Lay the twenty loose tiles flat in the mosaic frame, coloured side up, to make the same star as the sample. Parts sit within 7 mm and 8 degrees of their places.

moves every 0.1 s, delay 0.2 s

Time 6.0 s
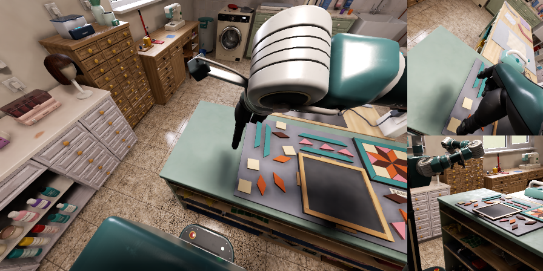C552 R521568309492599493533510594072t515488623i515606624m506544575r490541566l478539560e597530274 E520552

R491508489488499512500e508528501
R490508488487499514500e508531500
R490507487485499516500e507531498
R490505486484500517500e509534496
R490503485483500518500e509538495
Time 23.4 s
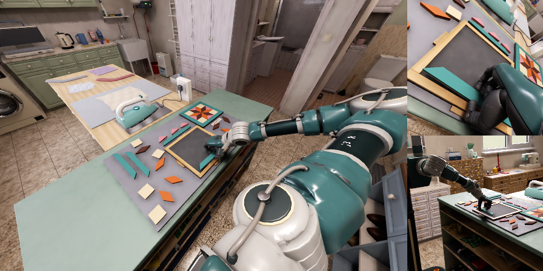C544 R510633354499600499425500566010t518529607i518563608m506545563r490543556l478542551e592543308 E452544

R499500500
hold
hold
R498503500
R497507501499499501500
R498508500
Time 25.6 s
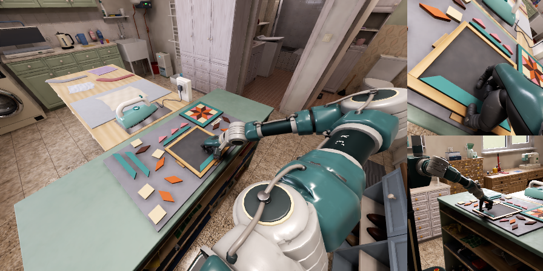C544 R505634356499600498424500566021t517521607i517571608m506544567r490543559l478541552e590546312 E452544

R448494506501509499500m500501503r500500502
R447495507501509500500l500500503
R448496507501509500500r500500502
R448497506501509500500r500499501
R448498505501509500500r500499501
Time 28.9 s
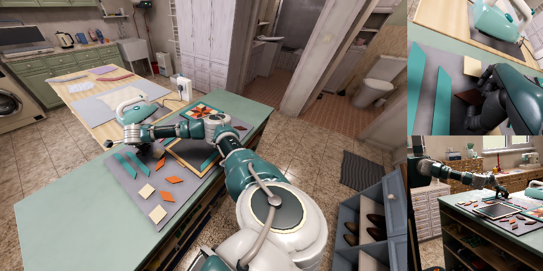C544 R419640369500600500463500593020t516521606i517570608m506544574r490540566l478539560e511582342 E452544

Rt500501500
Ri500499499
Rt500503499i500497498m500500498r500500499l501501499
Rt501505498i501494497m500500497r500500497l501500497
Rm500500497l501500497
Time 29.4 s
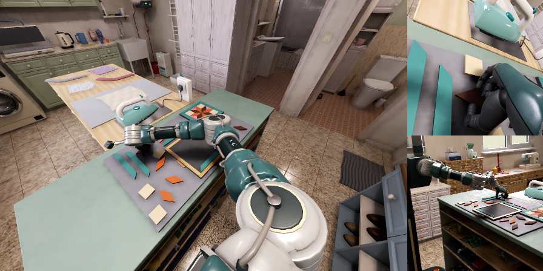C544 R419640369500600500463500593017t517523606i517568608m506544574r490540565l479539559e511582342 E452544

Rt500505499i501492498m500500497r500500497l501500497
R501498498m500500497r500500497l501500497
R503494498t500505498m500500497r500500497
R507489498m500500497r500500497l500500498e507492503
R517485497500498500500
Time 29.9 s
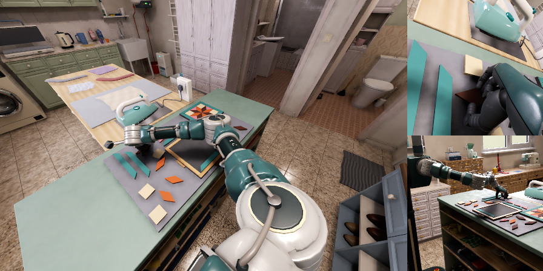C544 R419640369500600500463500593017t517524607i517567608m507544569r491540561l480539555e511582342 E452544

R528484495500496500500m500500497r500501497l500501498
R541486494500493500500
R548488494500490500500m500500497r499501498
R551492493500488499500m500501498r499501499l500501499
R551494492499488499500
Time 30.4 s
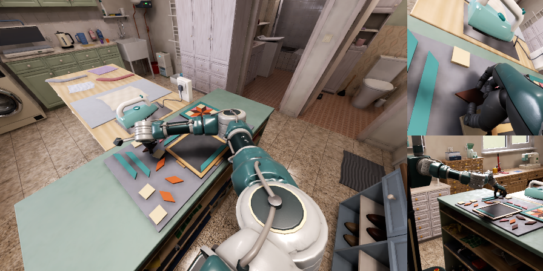C544 R432634367500600501457499590016t518524607i517567608m507544565r491541557l479540552e524578344 E452544

R551496492499489500500
R552497493500489500500t499505498m500500499r500502499l500501499
R552499493500489500500
R552501493499489499500
R552503492499489499500
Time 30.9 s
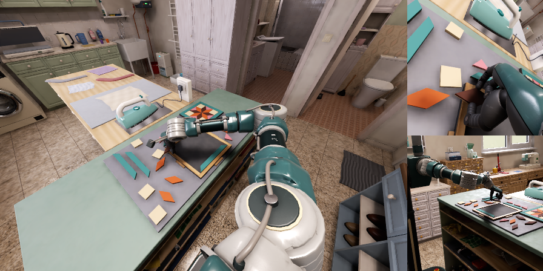C544 R461631363500600501438499578017t517524607i517567608m507545563r490543556l478542551e558569338 E452544

R550504492500489500500
R544506493500491500500
R535507495500494500500
R523508496500496500500
R513508497
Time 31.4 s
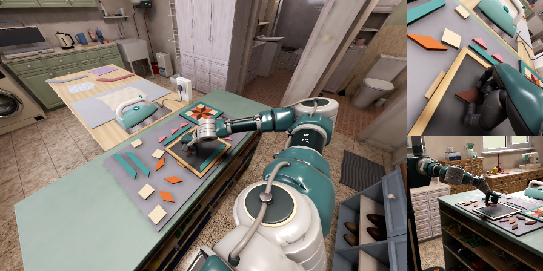C544 R483634361501600501426500567017t517524607i517567608m507545562r490543556l478542551e576559328 E452544

R506505498
hold
R500500499
hold
hold
hold
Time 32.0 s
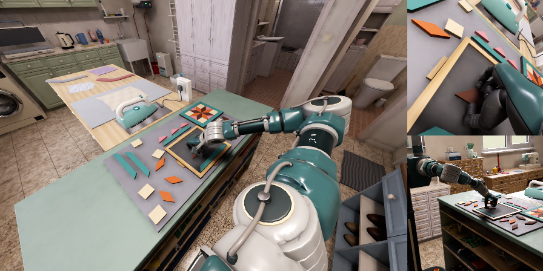C544 R488637360500600501424500566017t517524607i517567608m507545562r490543556l478542551e580556324 E452544

hold
R499500498
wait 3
R500500499
R499501499500499500500
R499502499
R500502499
hold
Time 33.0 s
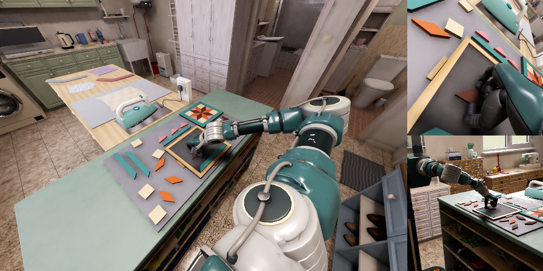C544 R487637360500600501424500565017t517524607i517567608m507545562r490543556l478542551e579557325 E452544

hold
hold
Rt500503499i501496499
Rt501500500i500499500
Rt500499500i500501500
R500498498t500498500i500502500
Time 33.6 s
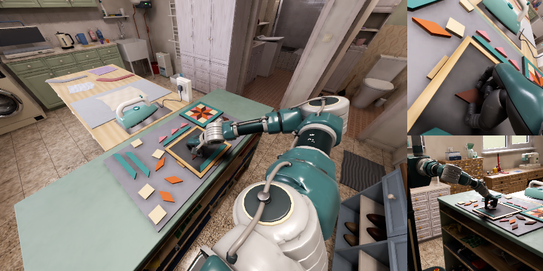C544 R488638360501600501424500565017t517524607i517567609m507545562r490543556l478542551e579557325 E452544

R500494498t499497500i499503500
R500488499t499497500i499503500m500500501
R500483499t499496499i499506499m500499505r500499502l500499501
R500480499t500498499i500504499m500498507r500498506l501498505
R500481499m500498507r500498504l500498504
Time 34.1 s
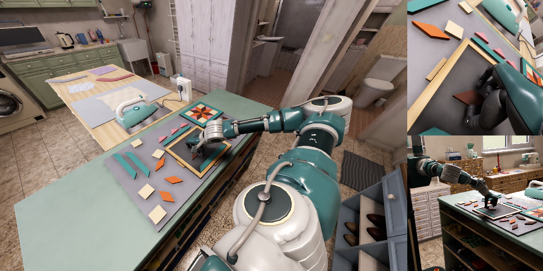C544 R487634360500600501424500565023t516520607i516572608m507544564r490543556l478542551e580555324 E452544

R499486498m500500506r500499506l501498504
R499492498m500501504r500499505l500499505
Rm500501503
hold
Rr500500501
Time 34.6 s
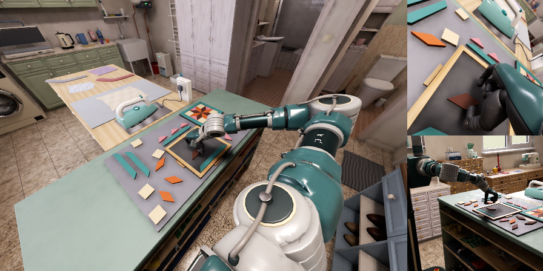C544 R487628360500600501424500565025t517519606i517575608m507543573r490540565l478539559e582554323 E452544

hold
Rt500499504i499503506
Rt502491513i498513514
Rt501480516i498524515
Rt497473511i500525508
Rt498479504
Rt500490500
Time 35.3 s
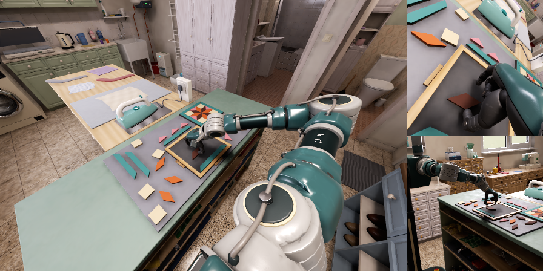C544 R487628360500600501424500565042t518509619i514590622m507544574r490540566l478539559e582554323 E452544

Rt500496499
hold
hold
hold
hold
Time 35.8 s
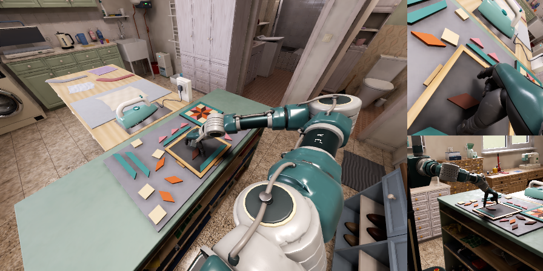C544 R487628360500600501424500565072t516488623i515605624m507544574r490540566l478539559e582554323 E452544

R496498501t499508502i500493502
R490496504t499514502i500487502
R482496509500499500500t500517501i500484501
R476496512t500512500i500488500
R470497516500498500500t500510500i500490500
R465497519500497500500t500512500i500488500
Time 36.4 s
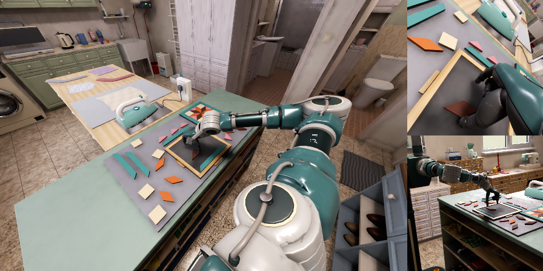C544 R482627363500600501423500564048t515503625i515589626m507544574r490540566l478539559e579556325 E452544

R463499520500497500500t500503500i500499500e468516521
R462499520500497500500t500507500i500496500m500500499r500500499l501500499e465513520
R463499520501497500500t500502500i500496500m500500501r500500501l501500500
R463501519501497500500t500503500i500495500m500500501
R464503519501497500500t500499500i500499500r500500501
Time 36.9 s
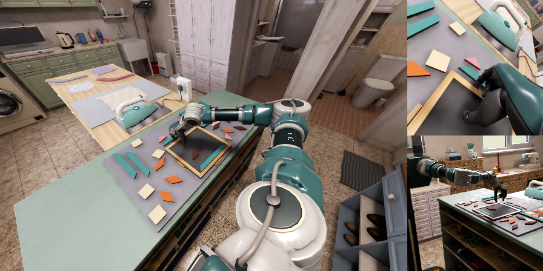C544 R463626375501600500420501560031t515515625i515578626m507544574r490540565l479539559e561565337 E452544

R463504519500497501500t500505499i500495499m500500499r500500499
R463505520500497501500t500501500i500499500m499500500r500500499
R465507519501497500500t500502500i500497500
R471510515501498500500i500501500
R477512511
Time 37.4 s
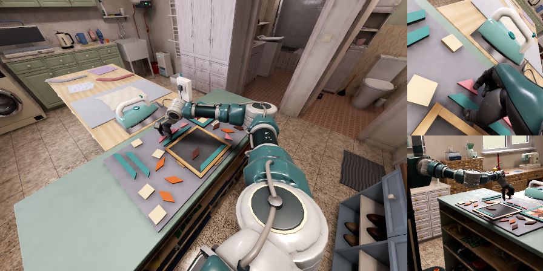C544 R446628385500600499417501556026t515518624i515575625m506543574r490540566l479539559e545571342 E452544

R487511507m501500500
R494509503
R499505500
R500502498
R500499498500499500500
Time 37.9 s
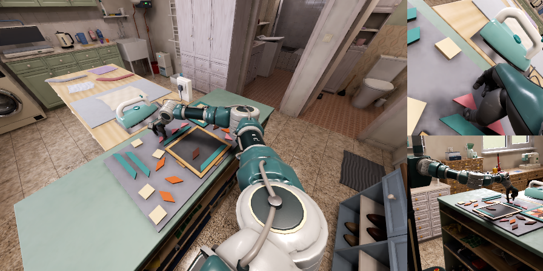C544 R438634390500600500416500555026t515518624i515575625m507543574r490540566l479539559e533575344 E452544

hold
R500499499
hold
R500503498
R500505498e498501500
R500505499e498500500
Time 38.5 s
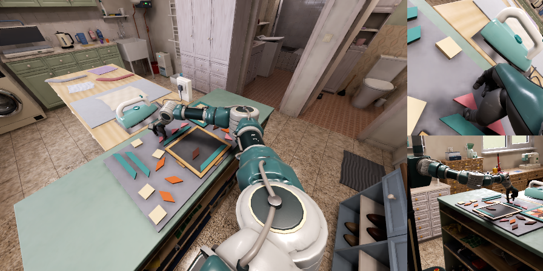C544 R438634390500600500416500554026t515518624i515575625m507543574r490540566l479539559e533575344 E452544

Re499499500
hold
hold
R500500497t500503500i500498500
R500501497500501500500t500505500i500492500
Rt500505500i500496500
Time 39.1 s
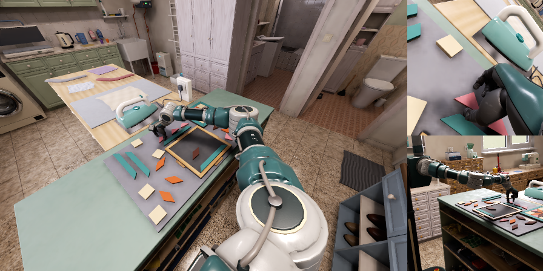C544 R437636390500600500416500554026t515518624i515575625m507543574r490540566l479539559e533575344 E452544

Rt500505500i500495500
Rt500504500i500496500
Rt500504500
Rt500502499i500498499
Rt501506498i501494498m500500498r500500499l500501499
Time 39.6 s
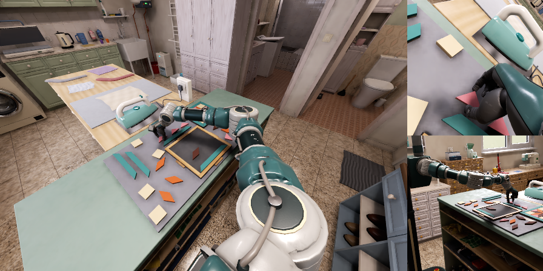C544 R437636389500600500416500555017t515524625i515569626m507543574r490540566l479539559e533575344 E452544

Rt500510497i501489497m500500497r500500497l500500497
Rt500511498m500500497l501500497
Rm500500497r500500497l501500497
R500498498t501510498m500500497r500500497l501501498
R503493498t501506499i501493499m500500497r500500497l500500498
R507486498501498500500t500503499i501496499m500500497r500500497l500500498
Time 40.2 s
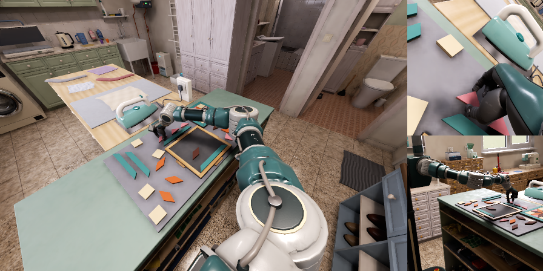C544 R437636389500600500416500555015t515525624i515568625m507544570r490540562l479539556e533575344 E452544

R517482498501493500500m500500497r500501498l500501498
R526482497500487500500i501496499l500501499
R535485496499480500500r499502500l500501500
R538488496499475500500
R540492496499473500500t500506499i500495499
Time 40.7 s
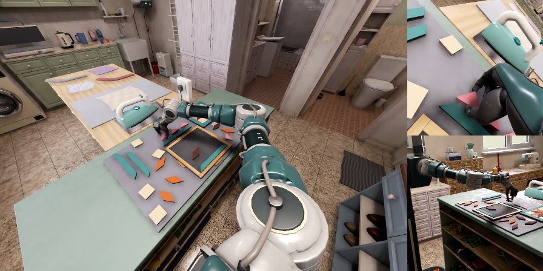C544 R444630389500600501412500547016t515524624i515568625m507544566r491541559l479540553e540572343 E452544

R540493496499472500500t500507499i500494499m500501500r500500499
R540495495499471500500t501508499i501493499m500501499r500501498l500500499
R541496495500471500500t501509498i501491498m500501498l500501498
R541498495500472500500t501510498i501490498r500501498
R541499495499472500500m500500498
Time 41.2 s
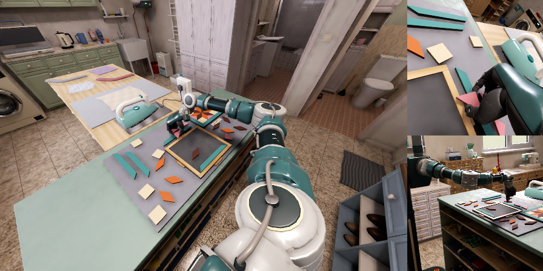C544 R466626387500600500400500497016t515525624i515568625m507544565r490542558l478541553e554570340 E452544

R541500496499472500500l500500499
R541502496499471500500r500500499
R541504495500471500500
R540505495500472500500e499498501
R537507496500477499500
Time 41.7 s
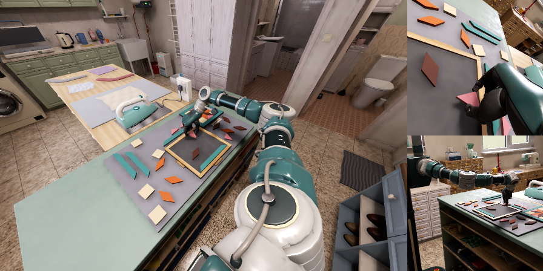C544 R484626385499600500411499454016t515525624i515568625m507545563r490543556l478542551e557570338 E452544

R532508497500482499500
R522510496500490499500
R513510497500496499500t500506499i501493499
R506507498t500503499i501496499m500500501r500500501l501500501
Rm500500502r500500502l501499502
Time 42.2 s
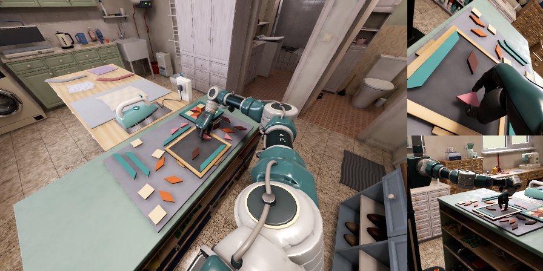C544 R501630384499600500433500425016t515525624i515568625m507545563r490543556l478542551e558569338 E452544

Rm500500503r500499502
Rr500499502l500499502
hold
R500501497500498500500
R500502496500497500500
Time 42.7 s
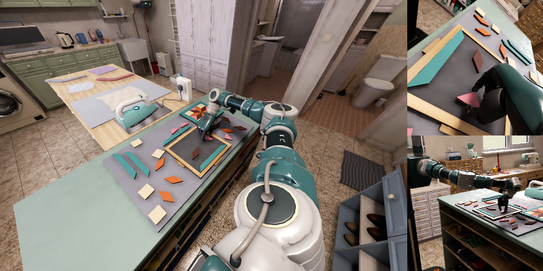C544 R503632384500600500434500425017t515524624i515568625m507545566r490542558l478541553e558569338 E452544

R500503496
R500503497500499500500
R500502498
hold
hold
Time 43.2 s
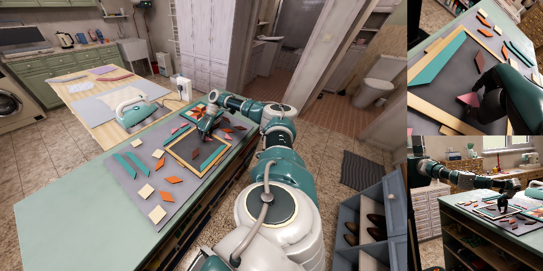C544 R503634383500600500436500423017t515524624i515568625m507545566r490542559l478540554e558570338 E452544

Rt500503500i500497500
Rt500501500i500499500
R500498499t500499500i500501500
R499497498t500499500
R498493498t500498500i500502500
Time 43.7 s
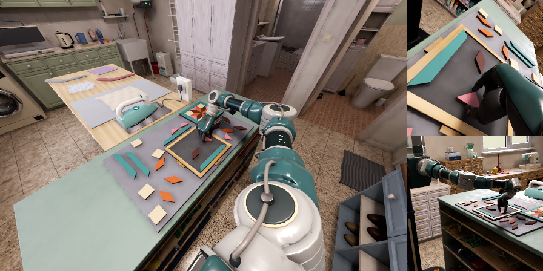C544 R503634383500600500436500423018t515524624i515568625m507545566r490542559l478540554e558570338 E452544

R495488496t500497500i500503500
R486482493i500504500m500499502r500500502l500500501
R476480488m500499505r500498503l500499504
R464482483i500502500m499500506r500498503l501499504
R456486480m499500505r500499503l501499504
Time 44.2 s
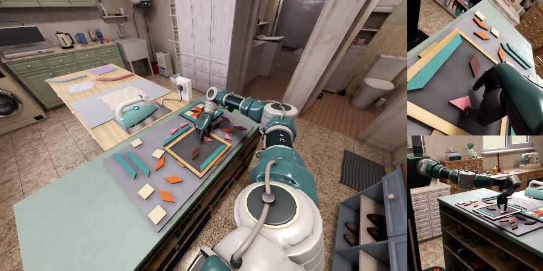C544 R497628381500600500436500423023t515520624i515573625m507544568r490541561l478540555e557569338 E452544

R452490478500501500500
R451493478m500500502r500500502
R451496478r500500502l500500501e476504507
R451498478501501501500e475503507
R451500478
